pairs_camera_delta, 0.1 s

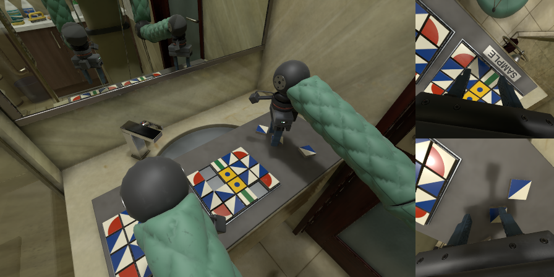R 222 -8 634, 3 71 70, 14 -70 70, 54. L -64 216 400, 3 71 70, -44 64 -63, 54. Camera 510, -3 -71 -70

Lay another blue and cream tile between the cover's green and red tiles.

R: position x=+24 y=-10 z=+16 rotation rx=+0.2 ry=+5.4 rz=+5.2 | L: position x=+0 y=+0 z=+0
